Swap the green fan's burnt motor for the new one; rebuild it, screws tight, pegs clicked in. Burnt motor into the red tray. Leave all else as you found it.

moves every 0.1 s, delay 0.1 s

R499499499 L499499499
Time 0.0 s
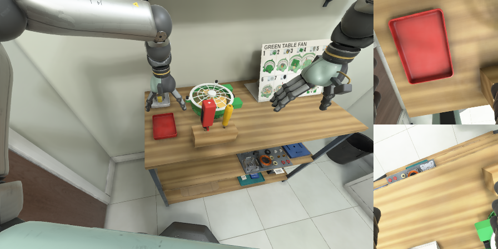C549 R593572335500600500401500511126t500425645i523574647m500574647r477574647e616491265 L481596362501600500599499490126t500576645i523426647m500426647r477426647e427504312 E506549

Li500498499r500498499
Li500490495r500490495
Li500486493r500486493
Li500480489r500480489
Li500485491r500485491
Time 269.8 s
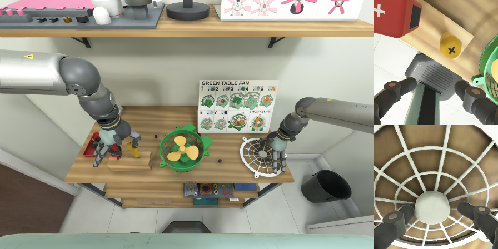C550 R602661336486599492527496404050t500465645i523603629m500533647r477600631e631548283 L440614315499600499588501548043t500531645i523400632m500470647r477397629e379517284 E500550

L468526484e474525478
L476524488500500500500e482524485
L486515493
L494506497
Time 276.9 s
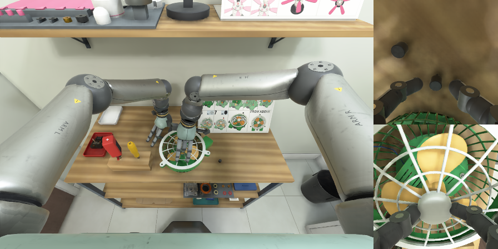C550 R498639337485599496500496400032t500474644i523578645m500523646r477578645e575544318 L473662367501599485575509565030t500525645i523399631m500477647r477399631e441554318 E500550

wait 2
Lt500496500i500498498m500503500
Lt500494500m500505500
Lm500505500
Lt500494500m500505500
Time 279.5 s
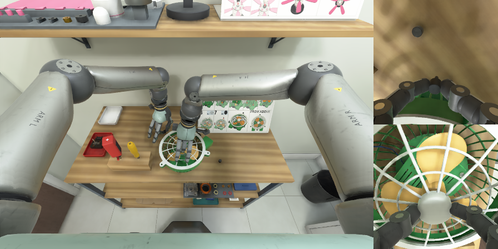C550 R498639337485599496499496400032t500473644i523578645m500523646r477578645e574544318 L473642363503599486570508571009t500513644i523420644m500487646r477416643e429538317 E500550

L503469466499477500500e467483491
L503480456500470500500e462487488
L504488450500467500500e461496487
L505494447499465500500e462506487
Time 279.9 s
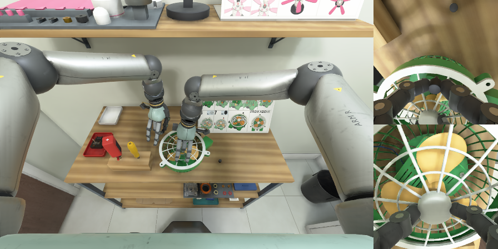C550 R498639337485599496499496400032t500474644i523578645m500523646r477578645e575544318 L474631351507599488546508589009t500513644i523421645m500487646r477416643e417532314 E500550

L505498447499465499500e466510487
L505501448500465500500
L505503450500466500500
L504508458499471500500
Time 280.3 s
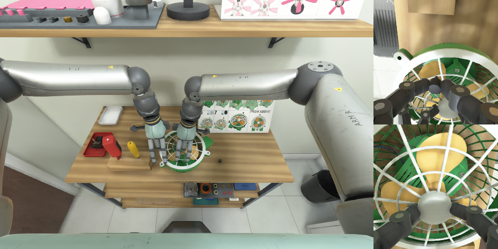C550 R498639337485599496499496400032t500474644i523578645m500523646r477578645e575544318 L477630326513599494489508599009t500513644i523421645m500487646r477416643e400537307 E500550

L503514473499482500500
L502513486499491500500
L501507494
L501501498500499500500
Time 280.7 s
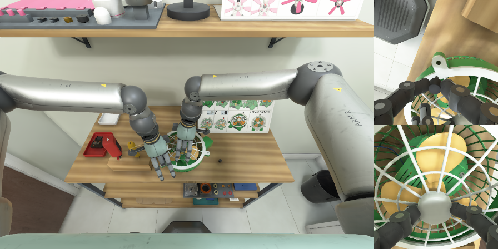C550 R498639338485599496499496400032t500474644i523578645m500523646r477578645e575544318 L477635316514599496466509594009t500513644i523421645m500487646r477416643e399541307 E500550

hold
hold
L498503499
L496507500
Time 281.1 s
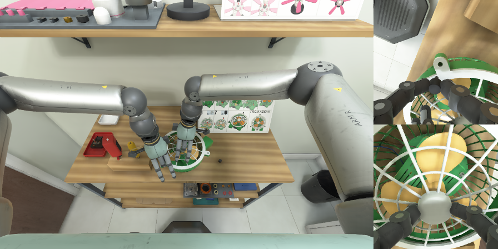C550 R498639338485599496499496400032t500474644i523578645m500523646r477578645e575544318 L478635316514599496466509594009t500513644i523421645m500487646r477416643e398542307 E500550

L497508500500499500500
L499506500
L500504499
L500503499
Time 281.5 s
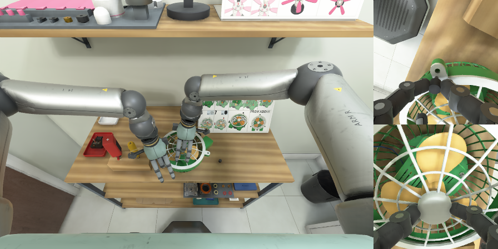C550 R498639337485599496499496400032t500474644i523578645m500523646r477578645e575544318 L476638316514599496465509593009t500513644i523421645m500487646r477416643e398544306 E500550

hold
hold
L501498499
L500495499
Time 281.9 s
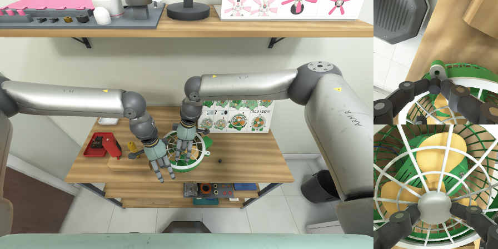C550 R498639338485599496499496400032t500474644i523578645m500523646r477578645e575544318 L476638316514599496465509593009t500513644i523421645m500487646r477416643e398544306 E500550

L498494498
L495496497
L496499497
L498501498
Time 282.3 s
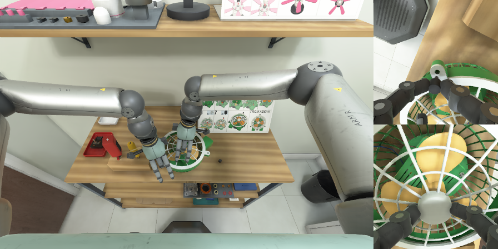C550 R498639337485599496499496400032t500474644i523578645m500523646r477578645e575544318 L475637316514599496465509593009t500513644i523421645m500487646r477416643e397543305 E500550

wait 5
L501500499
hold
hold
L501499499
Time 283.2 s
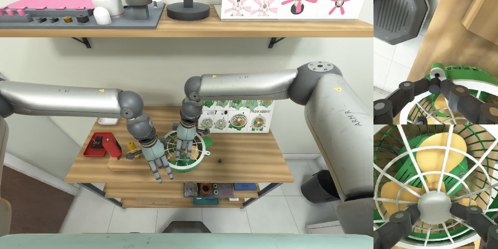C550 R498639338485599496499496400032t500474644i523578645m500523646r477578645e575544318 L475637316514599496465509593009t500513644i523421645m500487646r477416643e396543305 E500550

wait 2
L500501499
L500503499
L500505499
L501505499
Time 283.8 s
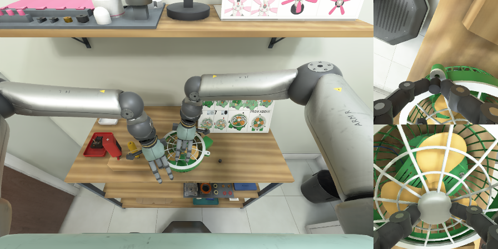C550 R498639338485599496499496400032t500474644i523578645m500523646r477578645e575544318 L475638316514599496465509593009t500513644i523421645m500487646r477416643e396544305 E500550

L501503499
hold
hold
R500502499 Lt500478489i500499499m500535479r500495497
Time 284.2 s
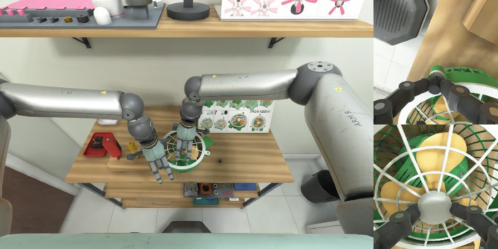C550 R498639338485599496499496400032t500474644i523578645m500523646r477578645e575544318 L475639316514599496465509593009t500513644i523421645m500487646r477416643e397544306 E500550

R500505499 L501502499t500472483m500543469
R501508499 Lt500471483i500500499
R501510499 Li500501500m500543469
R501510499500500499500 L500504499
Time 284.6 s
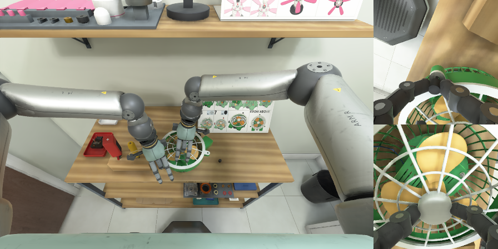C550 R498639338485599496499496400032t500474644i523578645m500524646r477578645e575545319 L475640316514599497465508593007t500512644i523422644m500487646r477411640e396545306 E500550

L500506499
L500507499
L501507499
hold
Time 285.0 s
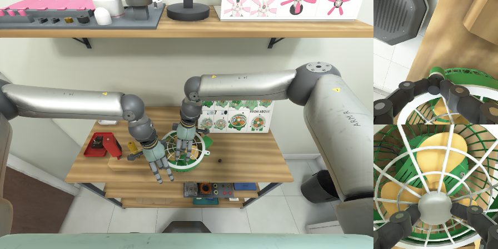C550 R498639339485599496499496400032t500474644i523578645m500524646r477578645e574545319 L475641317514599497465508593007t500512643i523422644m500487646r477411640e397546307 E500550

hold
R501511499
R501512499 L501507499
L501508499
L501510499
hold
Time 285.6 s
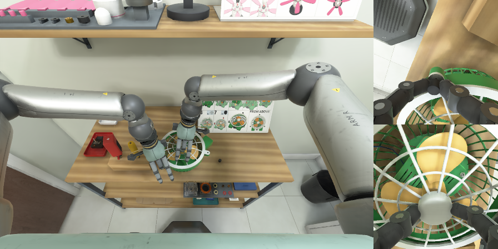C550 R498639339485599496499496400032t500474644i523578645m500524646r477578645e574545319 L475641317514599497465508593007t500512643i523422644m500487646r477411640e397546307 E500550

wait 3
L501512498
L501513498
L501513498
hold
hold
L501509498
L501505498
R501512498 L501502498e502498501
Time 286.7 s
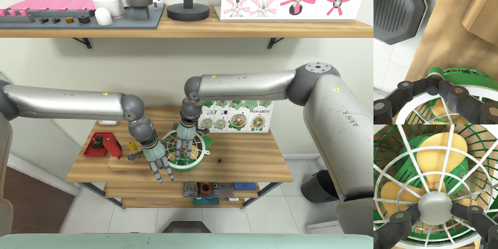C550 R498639339485599496499496400032t500474644i523578645m500524645r477578645e574545320 L475641318514599498465507593007t500511642i523422644m500486646r477411640e397546307 E500550

L501499498
R501512498 L501498498
hold
L501499499t500471483r500501500
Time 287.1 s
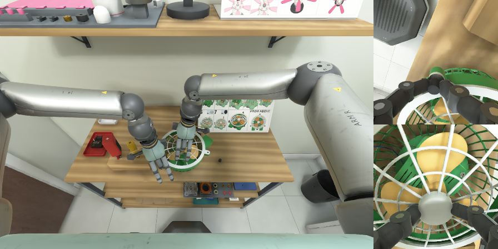C550 R498638338485599496499496400032t500474644i523578645m500524645r477578645e574544319 L475640316514599496465508593007t500512643i523422644m500487646r477411640e397544306 E500550

hold
Lt500478488m500535479
Lt500492497m500513495r500499500
L501500500t500501500m500500501r500499500
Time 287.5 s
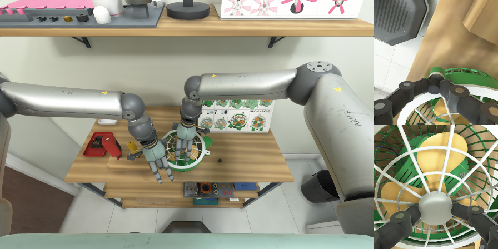C550 R498639338485599496499496400032t500474644i523578645m500524645r477578645e574544319 L475640316514599496465508593008t500512643i523422644m500487646r477412640e397544306 E500550

Lm500499500
Lt500500499
Lt500500499m500500499
Lt500503500i500498499m500498500r500499499
Lt500504500m500496499
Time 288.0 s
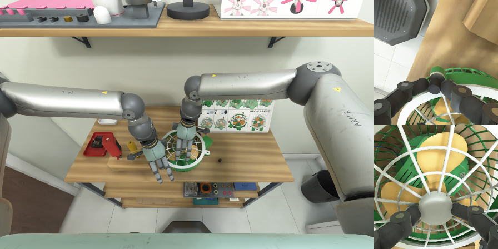C550 R498639338485599496499496400032t500474644i523578645m500524645r477578645e574544319 L475640316514599496465509593013t500515644i523422644m500484646r477411640e397544306 E500550

Lr500499499
Li500494497m500498500r500495496
Lt500502501i500490495r500491494
hold
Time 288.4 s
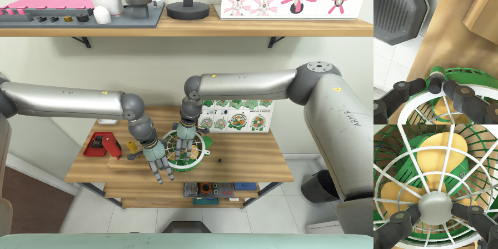C550 R498639339485599496499496400032t500474644i523578645m500524645r477578645e574544319 L475640316514599496465509593019t500518644i523418642m500481646r477413641e397544307 E500550

Lt500502501i500494497
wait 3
L500501501
Lt500502500
hold
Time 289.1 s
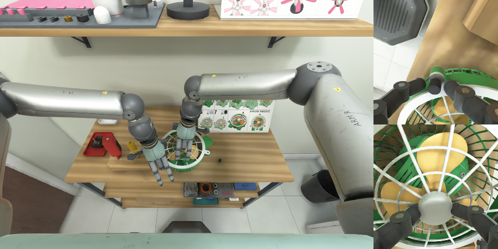C550 R498639339485599496499496400032t500474644i523578645m500524645r477578645e574544319 L475640317514599496465509593020t500519644i523410638m500481646r477405636e397544307 E500550

hold
L500496501
L500491501t500502501
L500489499i500499499r500498498
L500490498i500494495r500495496
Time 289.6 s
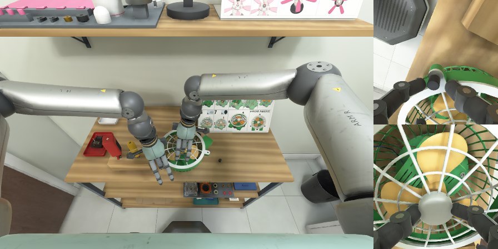C550 R498639338485599496499496400032t500474644i523578645m500524645r477578645e574544319 L475637317514599496465508593022t500520644i523410638m500481646r477406636e396543306 E500550

L500493499i500491493r500496497
Li500491494
Lr500496496
Li500496497r500496496
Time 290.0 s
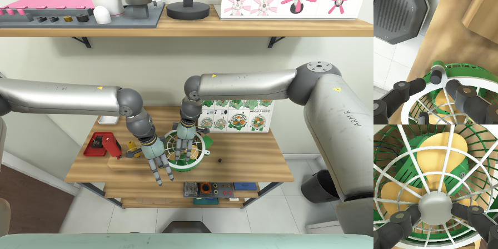C550 R498639338485599496499496400032t500474644i523578645m500524645r477578645e574544319 L475635317514599496465509593022t500521645i523399631m500481646r477402633e396542306 E500550

Lt500499500i500498498m500501500r500496496
Lt500495500m500504500
hold
Lt500495500m500504500
Lt500495500m500504500
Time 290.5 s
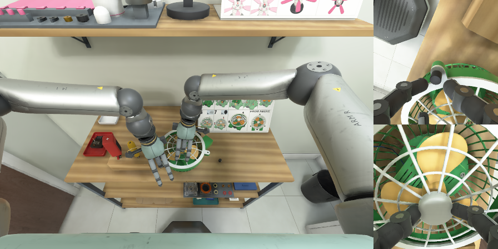C550 R498639339485599496499496400032t500474644i523578645m500524645r477578645e574544319 L475635316514599496465509593014t500517645i523398629m500485646r477402634e396542306 E500550

Lt500495500m500504500
Lt500495500m500504500
Lt500495500m500504500
Lt500495500m500504500
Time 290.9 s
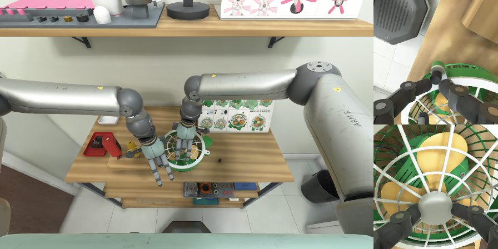C550 R498639339485599496499496400032t500474644i523578645m500524645r477578645e574544319 L475635316514599496465509593006t500512645i523398629m500488646r477402634e396542306 E500550

Lt500495500m500504500
Lt500496500m500504500
Lm500505500
Lt500497499i500501501m500505498
Lt500488494i500504504m500518491r500498498
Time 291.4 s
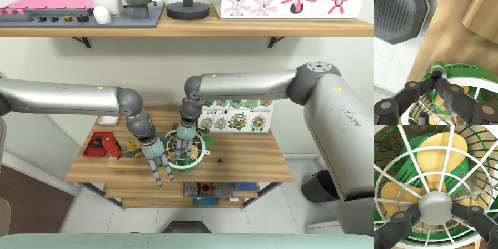C550 R498639339485599496499496400032t500474644i523578645m500524645r477578645e574544319 L475635316514599496465509593000t500508645i523398629m500493647r477402634e396542306 E500550

Lt500493497i500506505m500510495r500505504
Lt500496499i500506505m500505498r500504503
Lt500497499i500506505m500504498r500501501
Li500506504r500498498
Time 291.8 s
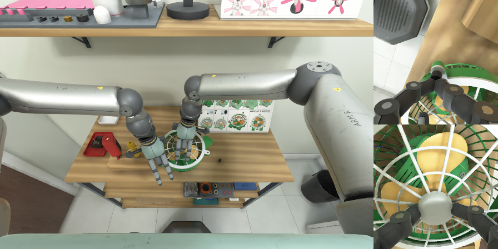C550 R498639339485599496499496400032t500474644i523578645m500524645r477578645e574544319 L475635316514599496465509593000t500507645i523403634m500493646r477408638e396542306 E500550

R501514498 L500503500t500497498i500503502m500504498
R501515498 L499506500r500497498
R501516498 L499507500i500502501r500496497
L499509500t500489495i500501501m500517492r500495496
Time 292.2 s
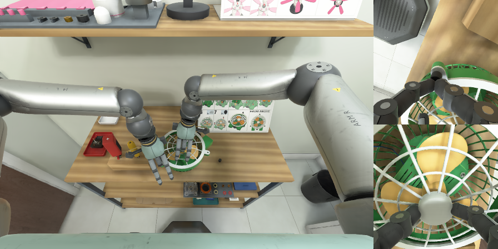C550 R498639339485599496499496400032t500474644i523578645m500524645r477578645e574545319 L474636317514599496465508593000t500506644i523408637m500492646r477407637e396542307 E500550

L500511500t500481489i500504502m500530482r500498498
L500512500t500476486i500505503m500536476r500501500
L500509500t500477486i500506504r500502501
Lt500476486i500507504m500534478r500501500
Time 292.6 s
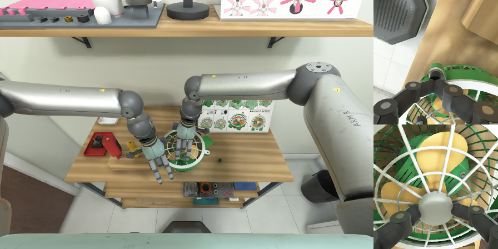C550 R498639339485599496499496400032t500475643i523578645m500524645r477578645e574545319 L475638317514599497465508593000t500505644i523412640m500494644r477410640e396543307 E500550

Lr500499499
hold
L500500501500500500500i500504502r500497498
Li500504502
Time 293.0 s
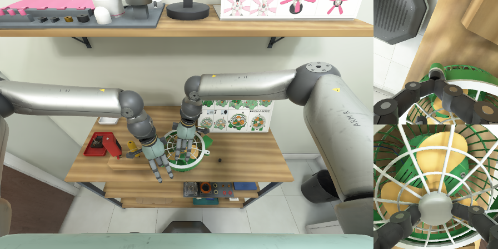C550 R498639339485599496499496400032t500475643i523578645m500524645r477578645e574544319 L474637318514599497465508593000t500505644i523418644m500494645r477415643e396543307 E500550

Lt500477486m500535477
hold
L500500500
Li500501500
Lt500478486
Lt500479486m500534476
Lm500533477r500495497
Lt500484489i500497499m500528481
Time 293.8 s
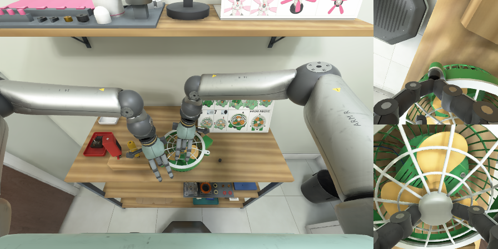C550 R498639339485599496499496400032t500475643i523578645m500525645r477578645e574544319 L475637317514599497465508593000t500505643i523422645m500494645r477414642e396543306 E500550

Lt500498495i500488494m500511492r500493495
Lt500513500i500478487m500492500r500491493
Lt500516501i500481487m500485503r500492494
Lt500514502i500487490r500492494
